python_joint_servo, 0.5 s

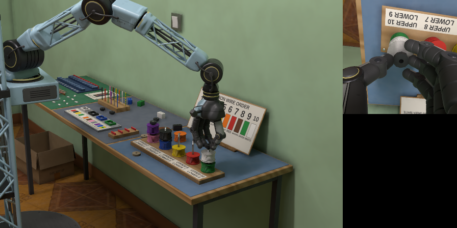R joints 64 58 24 71 -24 56 -138, 591 -636 132, 0 1 -100, -21 98 1, 24, tips 0 -22 175, 30 16 176, 0 25 178, -30 17 177. Torso joints 523. Base. Camera -384 -2140 821, 45 84 -31, 88 -47 1
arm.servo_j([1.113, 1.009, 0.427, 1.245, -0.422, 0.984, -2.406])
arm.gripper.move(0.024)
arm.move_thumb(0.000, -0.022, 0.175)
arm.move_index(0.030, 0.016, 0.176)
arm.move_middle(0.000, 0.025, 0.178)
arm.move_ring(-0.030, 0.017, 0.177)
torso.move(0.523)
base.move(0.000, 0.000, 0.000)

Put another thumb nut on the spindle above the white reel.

arm.servo_j([1.109, 1.015, 0.424, 1.236, -0.423, 0.993, -2.406])
arm.gripper.move(0.009)
arm.move_thumb(0.000, -0.016, 0.173)
arm.move_index(0.030, 0.015, 0.176)
arm.move_middle(0.000, 0.014, 0.175)
arm.move_ring(-0.030, 0.016, 0.177)
